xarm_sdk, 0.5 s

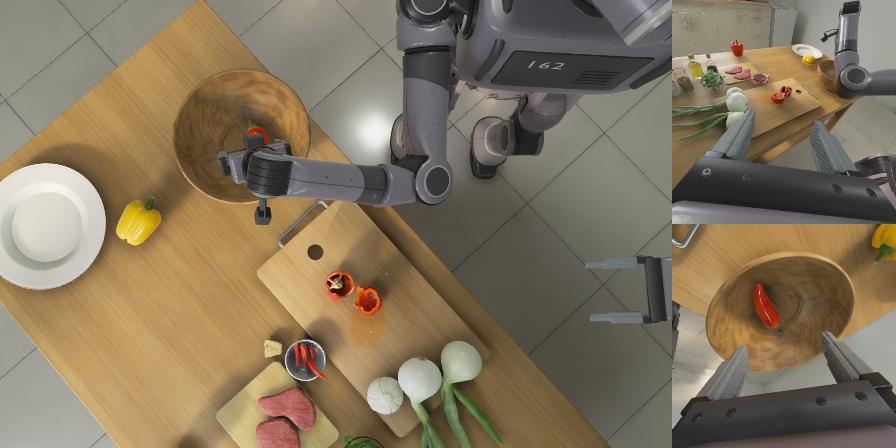R 294 -543 190, -35 -28 -89, 32 -93 17, 94. L 514 43 311, 9 -91 -41, -100 -10 0, 72. Camera 531 -368 1236, -11 -1 -99, -6 100 0
right.set_servo_cartesian([294.1, -543.4, 190.2, 169.0, 24.7, 14.1])
right.set_gripper_position(847)
left.set_servo_cartesian([513.9, 43.5, 310.7, -179.9, -65.7, -84.6])
left.set_gripper_position(649)

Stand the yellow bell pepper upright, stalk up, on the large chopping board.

right.set_servo_cartesian([317.8, -613.0, 184.9, 167.4, 6.8, 1.8])
left.set_servo_cartesian([513.7, 43.3, 310.3, -179.9, -65.6, -84.6])
